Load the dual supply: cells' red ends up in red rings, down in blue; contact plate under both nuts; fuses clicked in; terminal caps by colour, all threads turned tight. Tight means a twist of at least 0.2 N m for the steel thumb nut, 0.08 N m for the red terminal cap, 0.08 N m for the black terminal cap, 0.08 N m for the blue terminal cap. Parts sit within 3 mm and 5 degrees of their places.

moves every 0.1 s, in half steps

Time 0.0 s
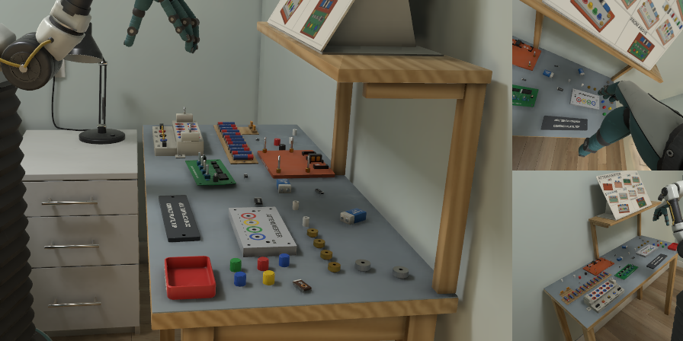C518 R459539548500600500598500481096t515488623i521606624m504606625r487607622l472604602e394553572

R497496503
R497492503
R497480503e499484499
R497464503e496466499
R497448503e493452498
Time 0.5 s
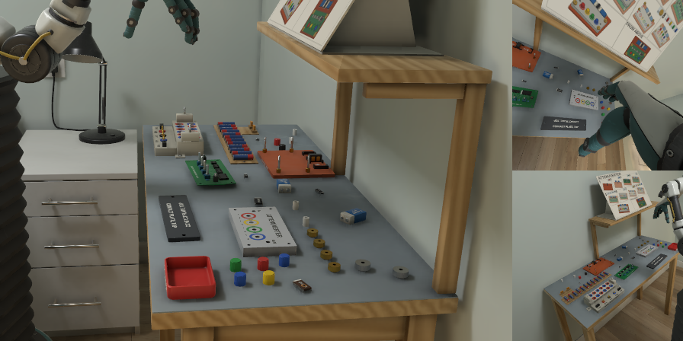C518 R459533548500600500598500481096t515488623i521606624m504606625r487607622l472604602e394549572

R497442503e494446497
R499444504e497446497
R500454503e496456499
R500460503e494460497
R499464501e493462498
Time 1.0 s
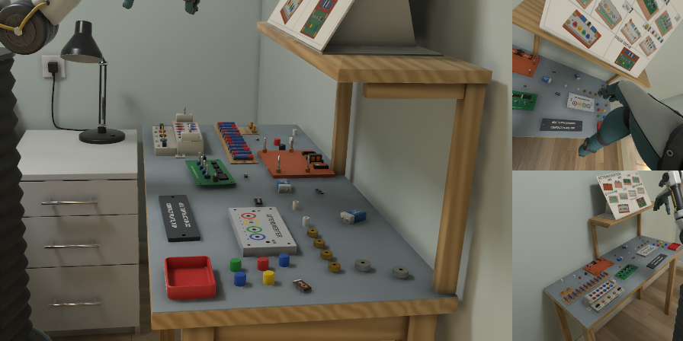C518 R459521548500600500598500481096t515488623i521606624m504606625r487607622l472604602e393536572

R499458501e493458498
R499456501e494456500
R497452503e496454499
R499454504e496456499
R500458503e496460499
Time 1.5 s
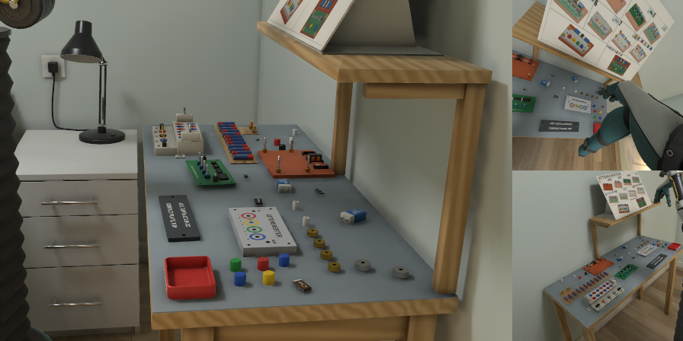C518 R459510548500600500598500481096t515488623i521606624m504606625r487607622l472604602e392524572

R500468503e494466500
R499480501e494478500
R497492503
hold
hold
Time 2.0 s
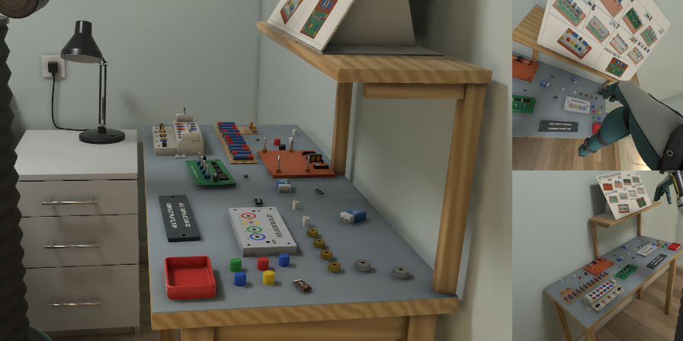C518 R459507548500600500598500481096t515488623i521606624m504606625r487607622l472604602e390519572

hold
hold
R497496503
R499502499
R497514491
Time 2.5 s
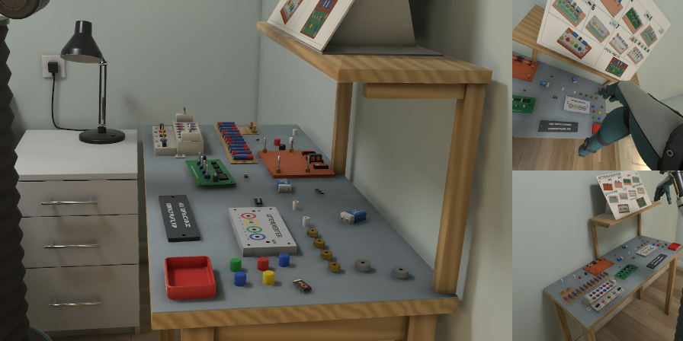C518 R459508547500600500598500481096t515488623i521606624m504606625r487607622l472604602e390520572

R496530482
R493546473501502499500
R491560464
R487570457500502497500
R480580453500502497500
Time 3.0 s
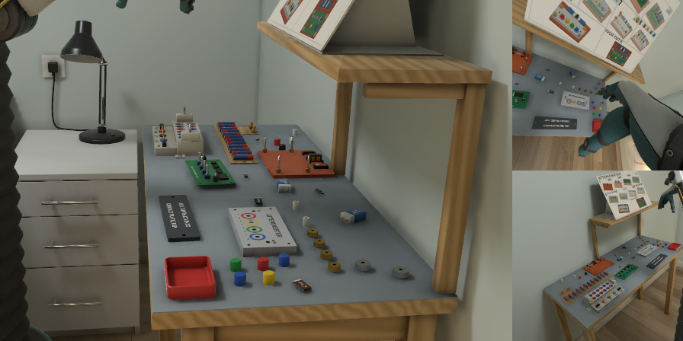C518 R458521539501600501598499480096t515488623i521606624m504606625r487607622l472604602e384530565

R473586451
R466590450
R459592451499500499500
R451594452497498497500
R444590456
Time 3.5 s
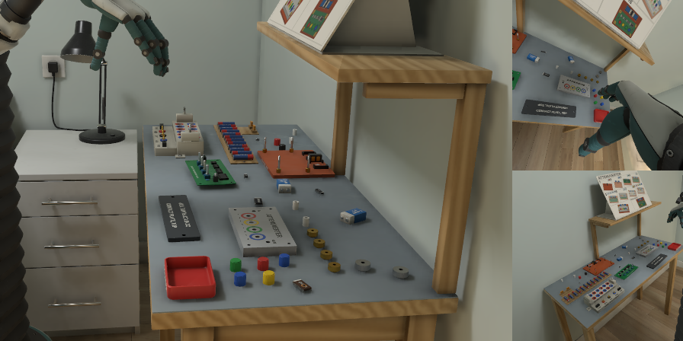C518 R449546526502600500598498480096t515488623i521606624m504606625r487607622l472604602e367547553

R437586461497496500500
R434578466497494500500
R433574473497492500500
R432564482497492500500
R432558490499490501500
